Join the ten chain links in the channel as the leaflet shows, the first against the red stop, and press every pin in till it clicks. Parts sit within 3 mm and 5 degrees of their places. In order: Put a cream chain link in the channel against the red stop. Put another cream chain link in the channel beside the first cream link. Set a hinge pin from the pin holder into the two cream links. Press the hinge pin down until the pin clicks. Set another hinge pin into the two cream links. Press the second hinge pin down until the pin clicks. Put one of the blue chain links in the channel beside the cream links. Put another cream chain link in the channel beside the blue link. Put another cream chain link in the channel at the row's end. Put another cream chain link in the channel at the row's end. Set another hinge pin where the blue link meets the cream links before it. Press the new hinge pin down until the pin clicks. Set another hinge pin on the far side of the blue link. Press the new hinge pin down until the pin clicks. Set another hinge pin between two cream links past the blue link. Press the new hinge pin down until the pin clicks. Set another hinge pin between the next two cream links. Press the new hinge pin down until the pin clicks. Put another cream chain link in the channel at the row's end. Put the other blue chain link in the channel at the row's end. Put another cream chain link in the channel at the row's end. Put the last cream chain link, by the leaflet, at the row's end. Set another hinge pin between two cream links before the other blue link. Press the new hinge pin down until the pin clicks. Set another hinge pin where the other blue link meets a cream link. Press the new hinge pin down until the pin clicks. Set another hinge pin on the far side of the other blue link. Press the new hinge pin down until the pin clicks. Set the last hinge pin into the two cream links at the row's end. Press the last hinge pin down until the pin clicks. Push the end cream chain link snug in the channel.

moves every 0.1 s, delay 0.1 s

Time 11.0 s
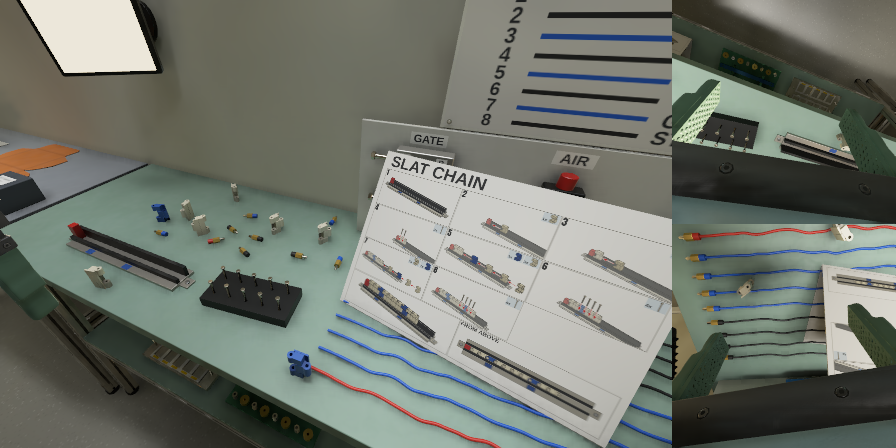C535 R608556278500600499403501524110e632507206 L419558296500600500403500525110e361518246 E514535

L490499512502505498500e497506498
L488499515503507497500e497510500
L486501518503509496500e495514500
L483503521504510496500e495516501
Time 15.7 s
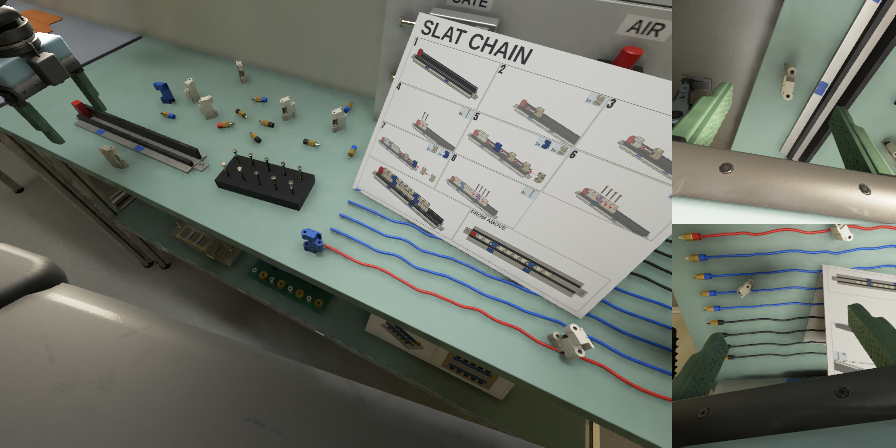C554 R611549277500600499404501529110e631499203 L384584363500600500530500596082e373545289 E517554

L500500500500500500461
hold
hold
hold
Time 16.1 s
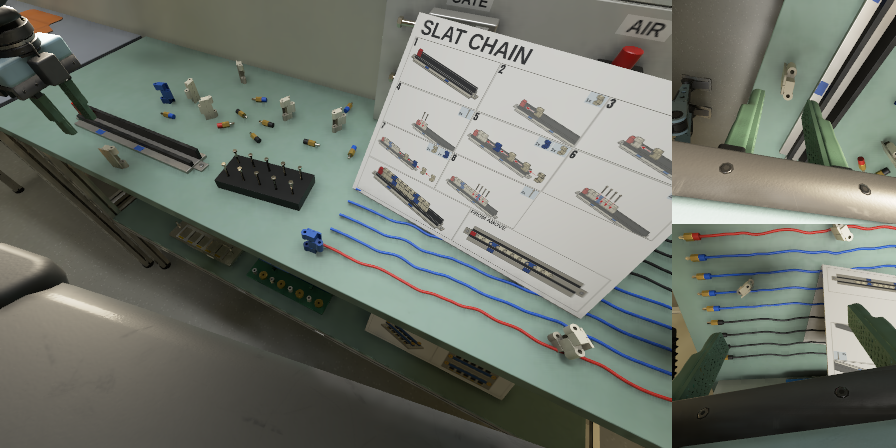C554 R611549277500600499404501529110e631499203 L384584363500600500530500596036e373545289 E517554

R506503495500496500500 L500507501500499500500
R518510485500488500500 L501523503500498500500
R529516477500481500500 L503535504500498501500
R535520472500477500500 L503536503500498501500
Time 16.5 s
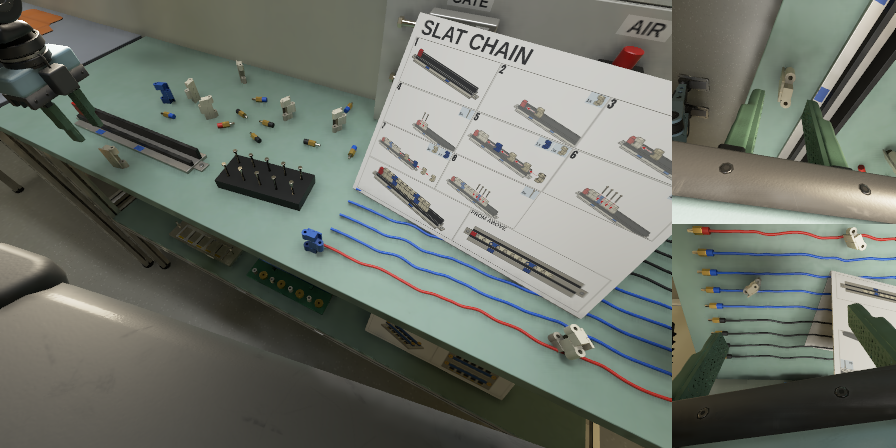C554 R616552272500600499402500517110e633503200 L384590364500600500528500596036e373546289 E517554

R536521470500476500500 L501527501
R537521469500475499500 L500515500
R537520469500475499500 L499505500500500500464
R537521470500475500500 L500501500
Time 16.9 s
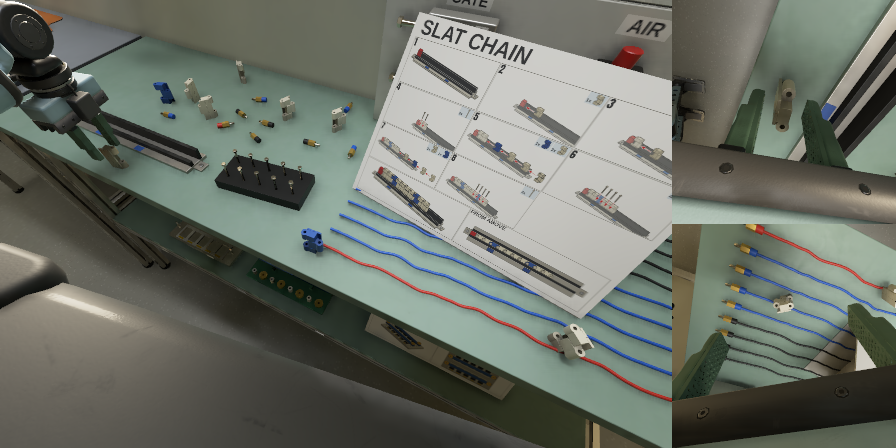C554 R632561260500600500402500481110e639523187 L385600365500600500527500596036e373550289 E517554

R534519473500477500500
R527516478499482499500e498537489
R522512481499485499500e496521487
R521511482499486499500e496512488
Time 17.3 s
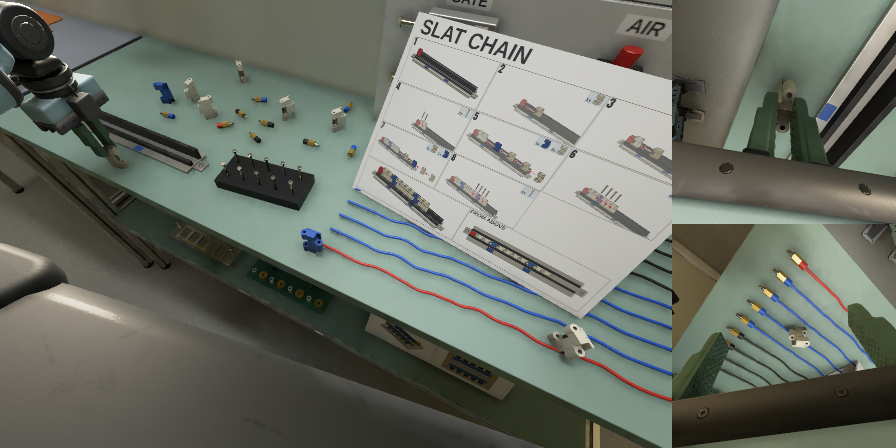C554 R645568249500600500413500451110e639545180 L385600365499600500527500596013e373550289 E517554

R523512482500486499500e495510486
R524514481500485500500e495510487 L500499500
R516508486500489500500 L500485500
R506503494 L500467500
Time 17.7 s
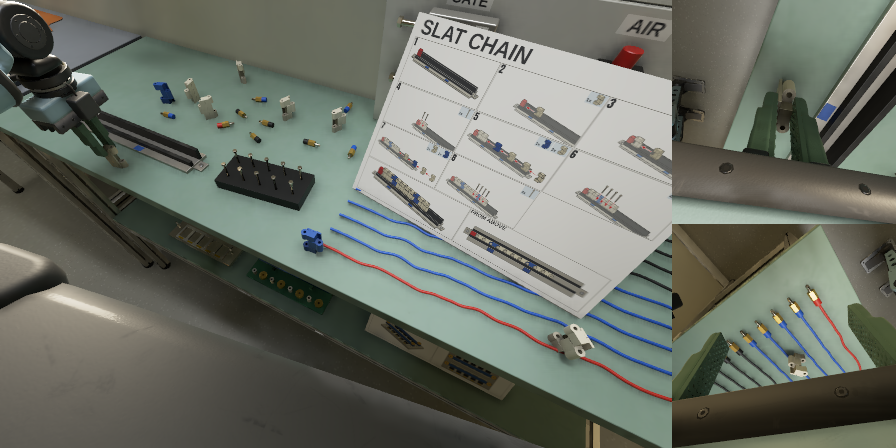C554 R654573241499600500425499434110e637550174 L385599365499600500527501596013e373550289 E517554

L500458500e502486504
L500460500
L500474500
L500491500
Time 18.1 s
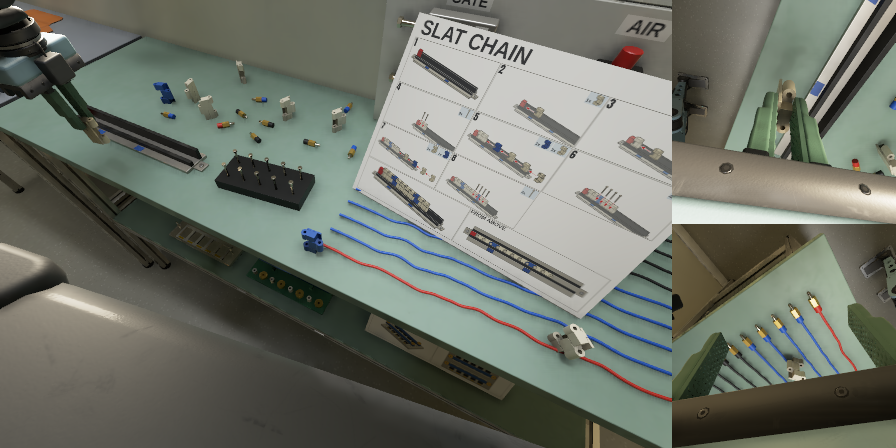C554 R655574241499600500426500432110e637551173 L385583365499600500527500596013e374545290 E517554

L500499500
hold
L500500499500499499500
L500499494500489499500
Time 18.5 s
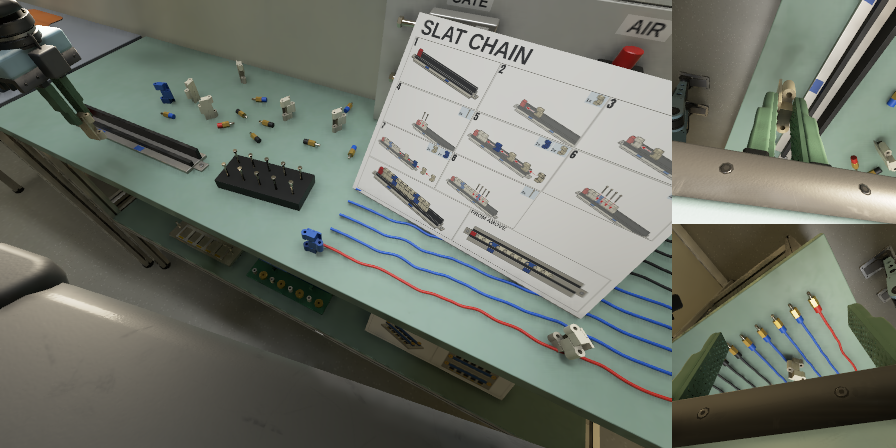C554 R655574241499600500426500432110e637551173 L385582365499600500526500596013e375545291 E517554

L500498488500475500500
L500497483499465500500
L501497481499461500500
L501497481499460500500
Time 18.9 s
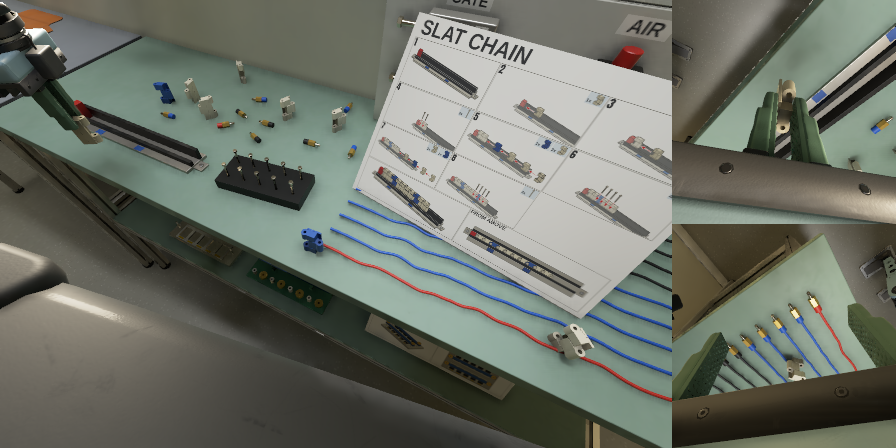C554 R655574241499600500426500432110e637551173 L385581359500600500487500599013e371545287 E517554

L501498481500460500500
L501498480500459500500
L501499480499459500500
L501499481499459499500
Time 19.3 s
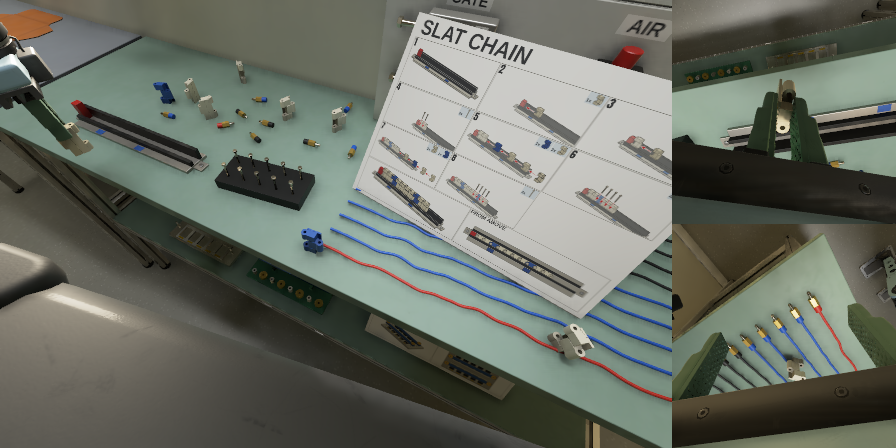C554 R655574241499600500426500432110e637551173 L386580351500600500432500574013e366543279 E517554

L501500481500459499500
L500501480500459500500
L500501480500459500500
L501501481499459500500
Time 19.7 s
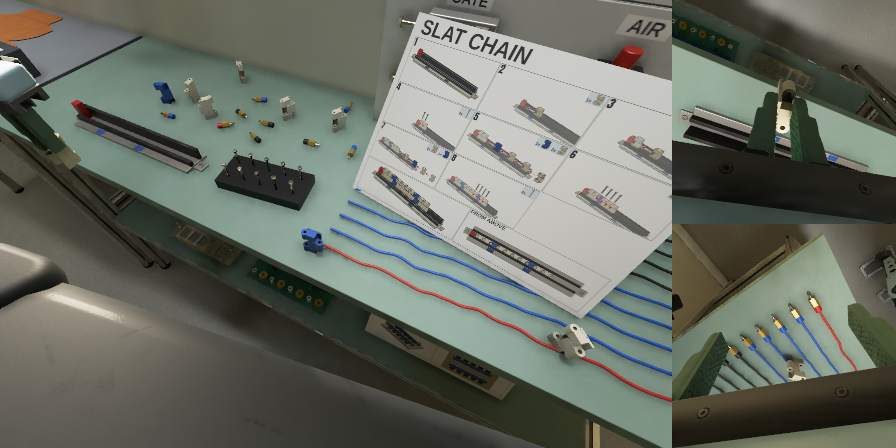C554 R655574241499600500426500432110e637551173 L386580342500600501402500521013e362541271 E517554

L501501481499460500500
L501502483500464500500
L500502485500469500500e494495486
L500501491500480499500e497499492
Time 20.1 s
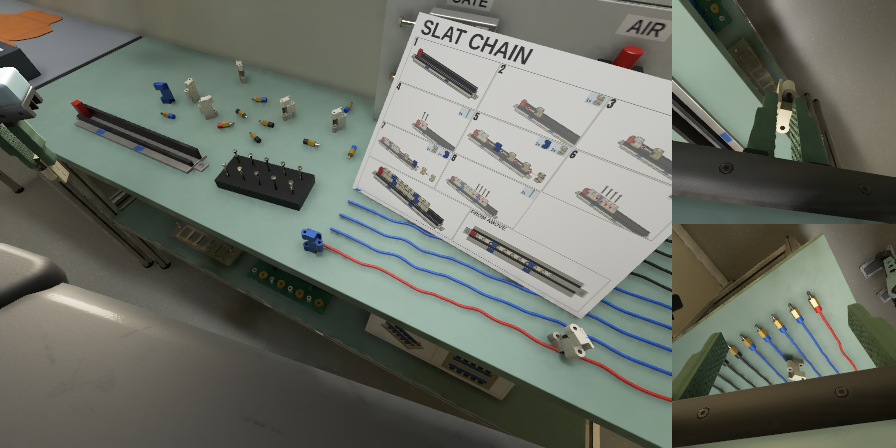C554 R655574241499600500426500432110e637551173 L386581334499600501406500465013e359537264 E517554

L500500497
hold
hold
hold
B502503499
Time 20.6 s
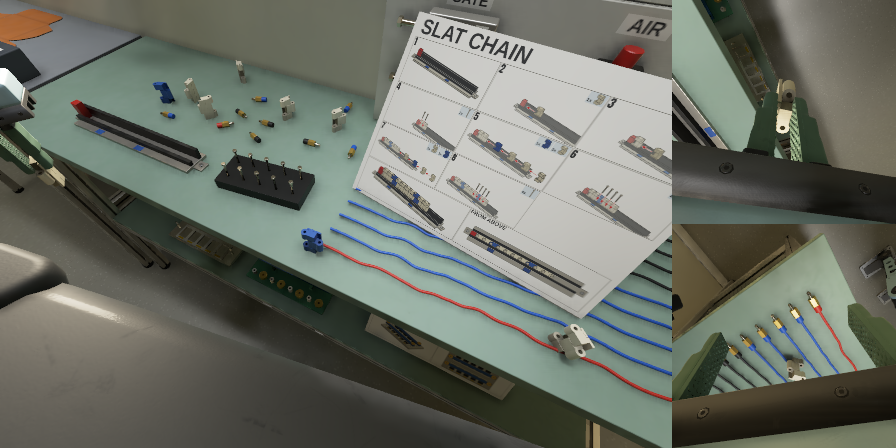C554 R655573241499600500426500432110e637551173 L386581332500600501411501454013e358537261 E517554

B504508497
B506513496
B508517495
B511520493
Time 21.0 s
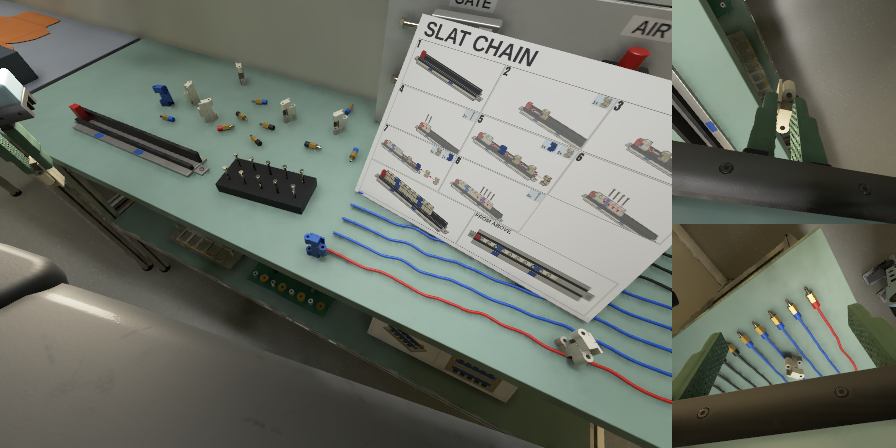C554 R655573241499600500426500432110e637551173 L386581332500600501411500454013e359537260 E517554

B513524491
B514527491
B515530490
B517533489
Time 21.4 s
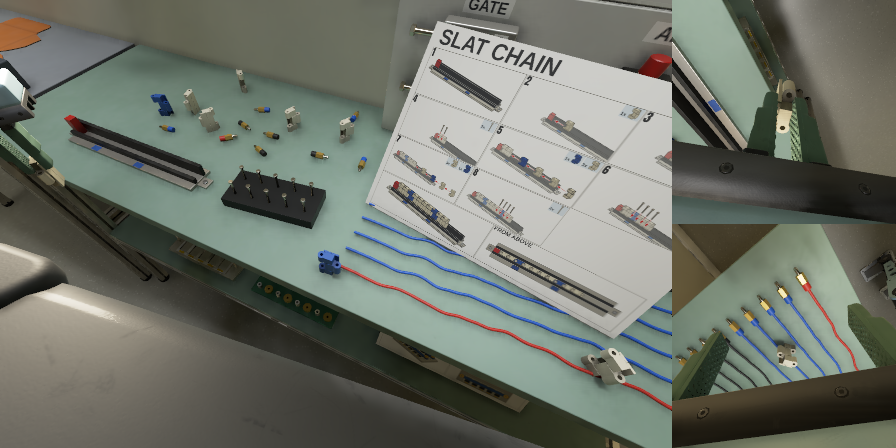C554 R655573241499600500426500432110e638551172 L386581332500600501411500454013e359537259 E517554

B518535488
B518536488
B519537487
B520537487
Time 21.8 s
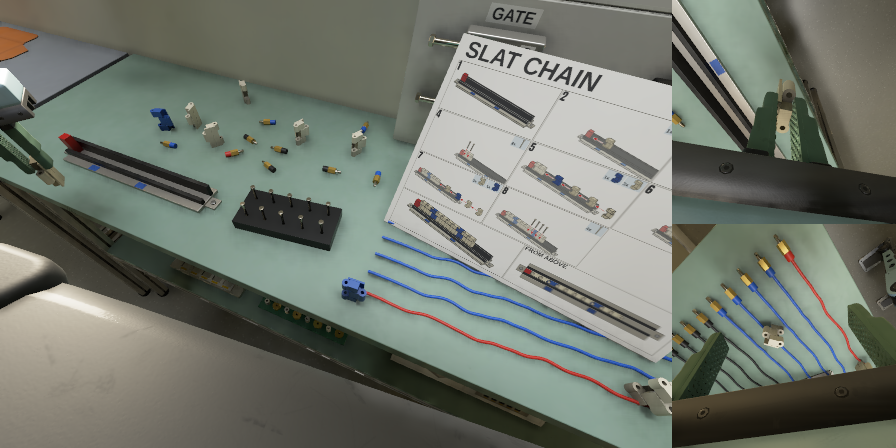C554 R655573241499600500426500432110e638551172 L386581332500600501411500454013e359537259 E517554

B520537487
B519536488
B518535488
B517534489
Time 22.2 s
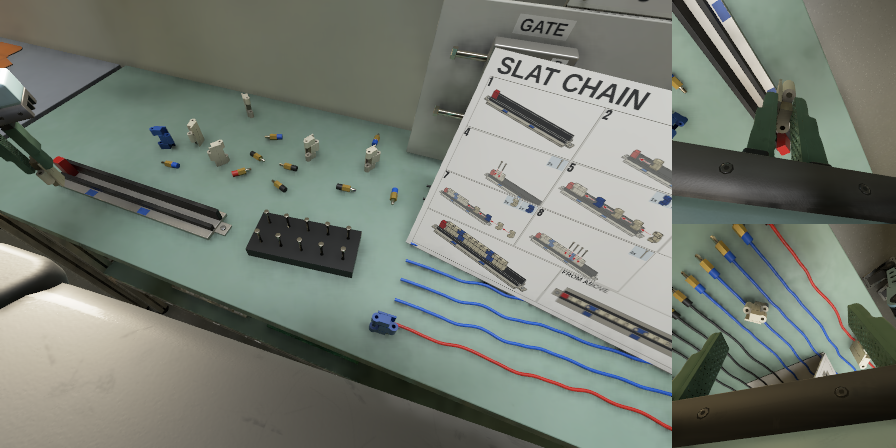C554 R655573240499600500426500432110e638551172 L386581332500600501411500454013e359537259 E517554

B516532489
B515529490
B513526491
B511522493
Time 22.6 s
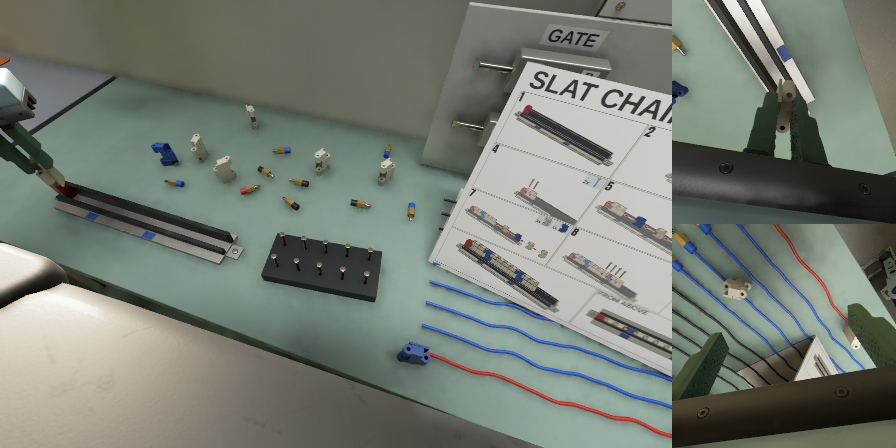C554 R655573240500600500426500432110e638551172 L386581332500600501411501454013e359537259 E517554

B510518494
B508515495
B505511496
B503506498
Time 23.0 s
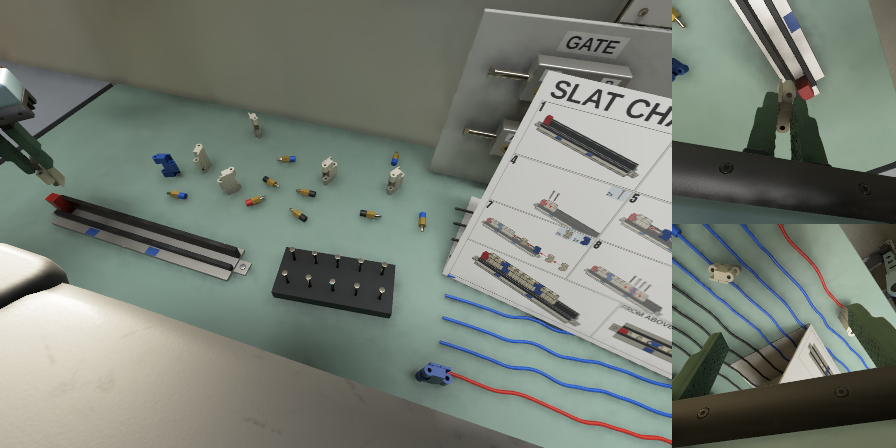C554 R655573240500600500426500432110e637551172 L386581332500600501411501454013e358537260 E517554

hold
hold
hold
hold
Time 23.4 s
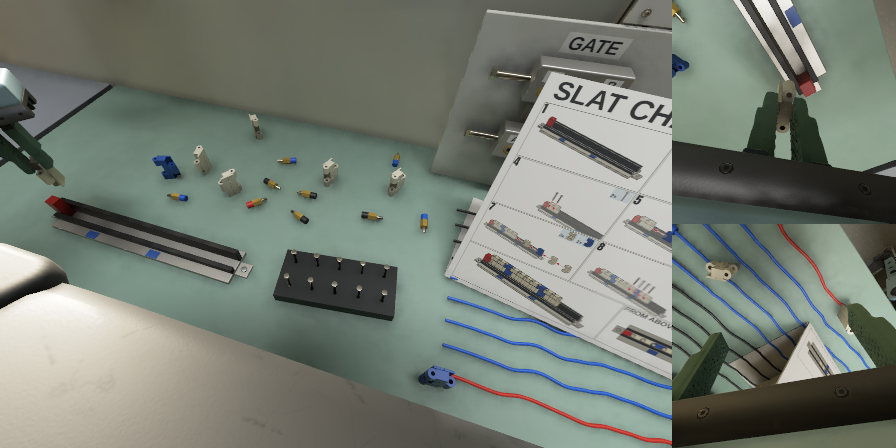C554 R655574241499600500426500432110e636551173 L386581332500600501411501454013e358537261 E517554

hold
L502503497500487500500
L504505493500473500500
L505506491499467500500
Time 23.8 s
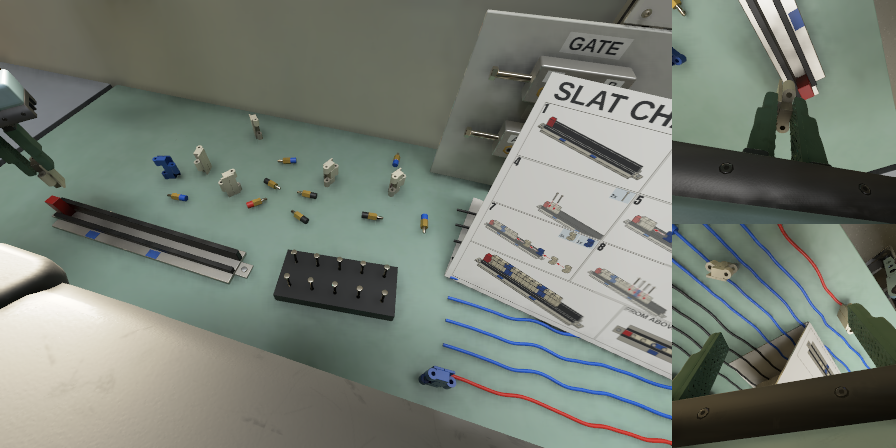C554 R655573241499600500426500432110e637551173 L387582331500600501418501442013e358536261 E517554

L505507490499466500500
L505509491500465500500
L505511492500467500500
L503519495499479500500
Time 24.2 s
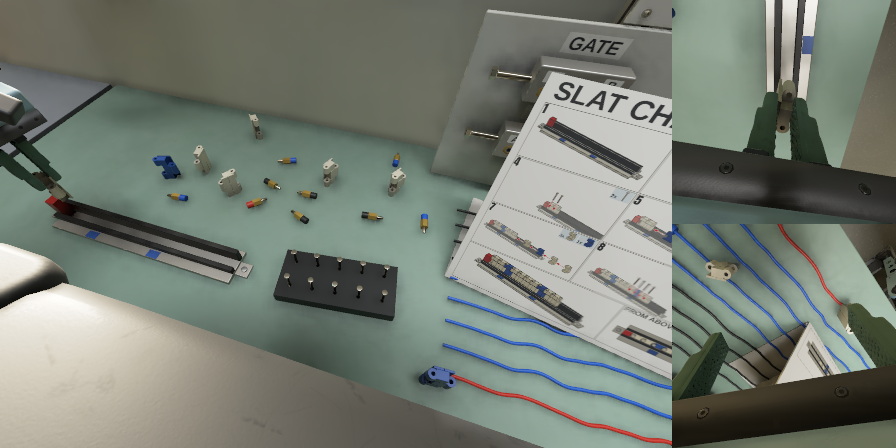C554 R655573241499600500426500432110e637551173 L389585327500600500457500410013e357535258 E517554

L500526498500492500500
L500523502
L501515503
L501514502
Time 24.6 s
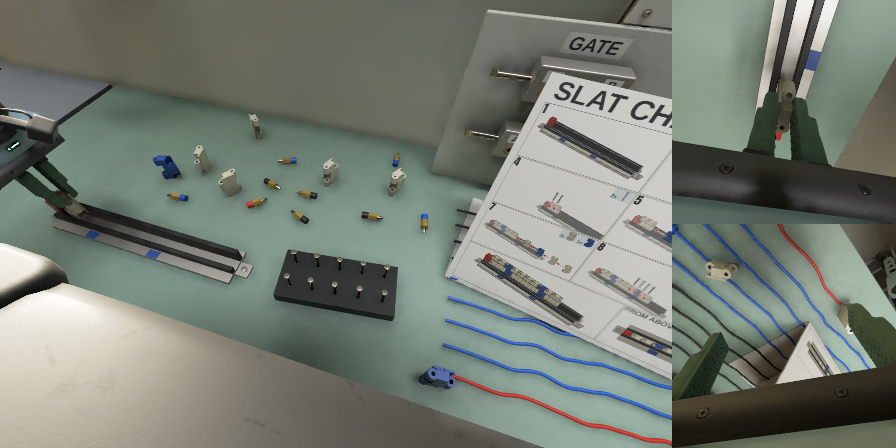C554 R655573241499600500426500432110e637551173 L390594327500600500469500405013e357535257 E517554

L500515501
L498510501
L496504502
L492504503
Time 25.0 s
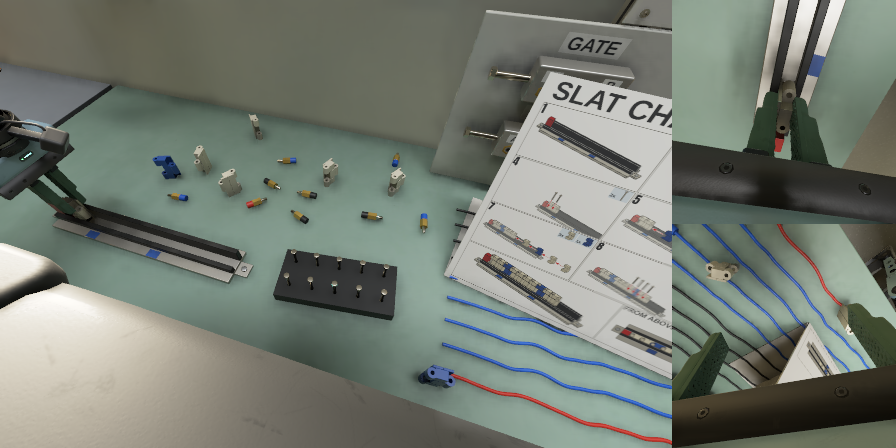C554 R655574241499600500426500432110e636551173 L389598327500600500469500405013e357535258 E517554

L489504504
L488504504
L489504504
L493504503
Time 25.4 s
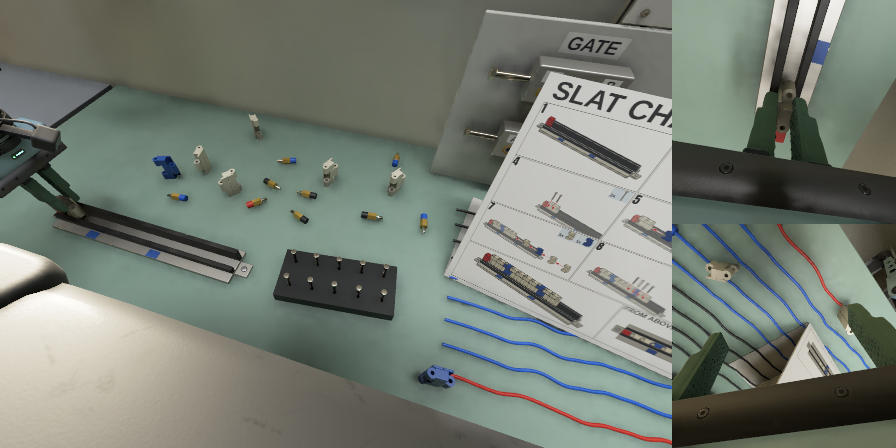C554 R655574241499600500426500432110e636551173 L386598328500600500469501405013e357535257 E517554

hold
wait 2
L495504502500499501513
hold
L496504502500500500500
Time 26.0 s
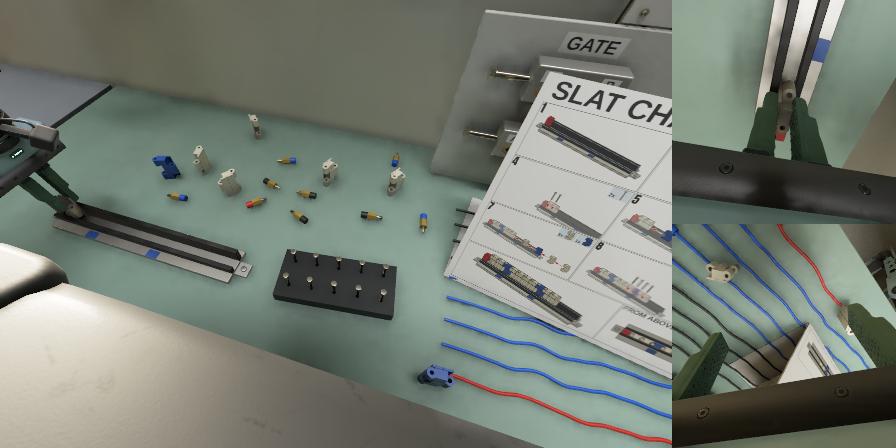C554 R655574241499600500426500432110e636551173 L385598329500600500469500405017e357535258 E517554

hold
L504490500500503500500
L509476501500508500500
L518473504500518500510
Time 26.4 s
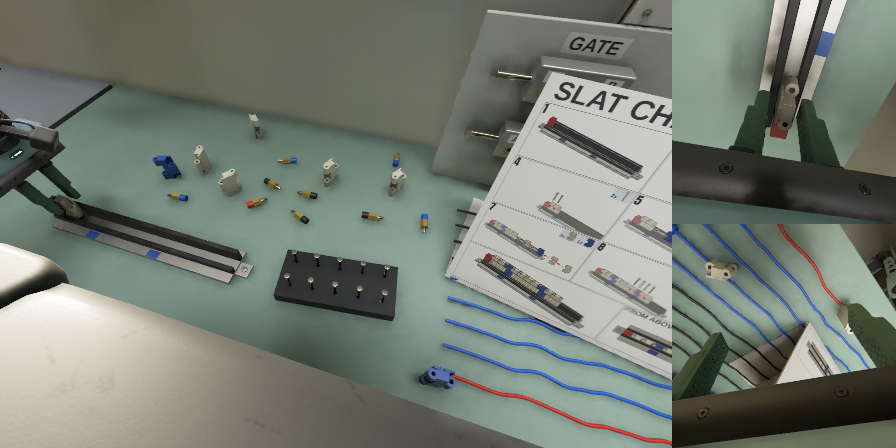C554 R655573241499600500426500432110e637551173 L385598329500600500468500405026e357535258 E517554

L531482508500531500500
L540493510500540500500
L542497510500543500500
L542498510500543500500
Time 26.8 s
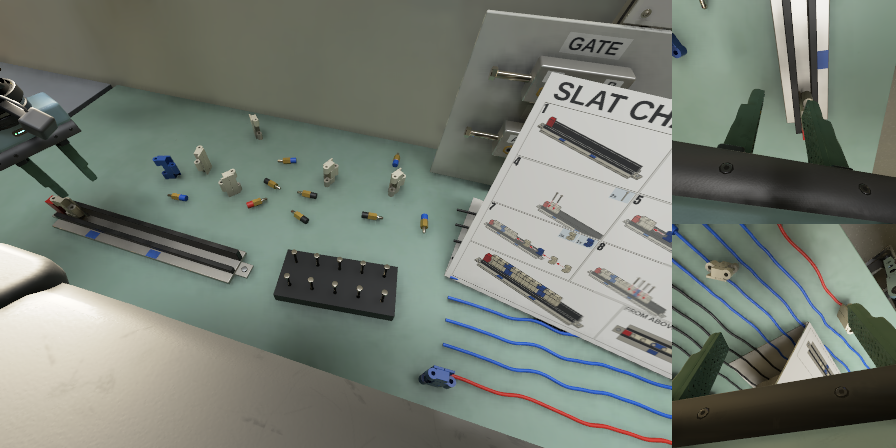C554 R655573241500600500426500432110e637551173 L397590332500600500432500427036e359538265 E517554

L543499510500543500500e515514532
L543500511500543500500e518511533
L542500511500542500500
L542501510500542500500
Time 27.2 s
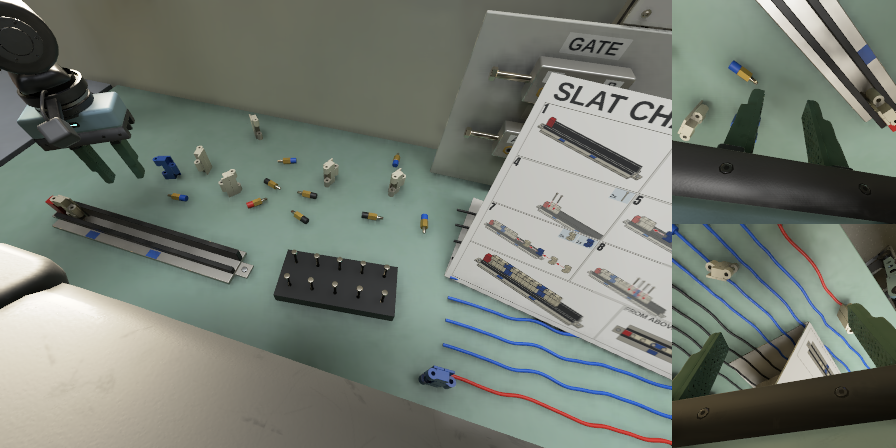C554 R655573241500600500426500432110e637551173 L416589336500600500401500483036e366544279 E517554

L543501510500543500500
L543502510500543500500
L543502511500542500500
L540503510500540500500
